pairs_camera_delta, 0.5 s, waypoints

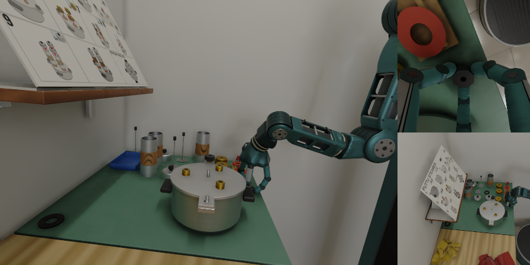R 174 189 684, -7 97 23, 50 23 -83, 25, tips 0 -21 152, 18 11 152, -18 10 152. Base. Camera 341, 7 -97 -22

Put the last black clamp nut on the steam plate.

position x=+1 y=-16 z=-4 rotation rx=+0.0 ry=+0.4 rz=+0.3 grip=-15 thumb thumb_x=+0 thumb_y=+11 thumb_z=-5 index index_x=-15 index_y=-8 index_z=-7 middle middle_x=+16 middle_y=-9 middle_z=-8 | base forward=+1 left=+0 turn_left=+0.0
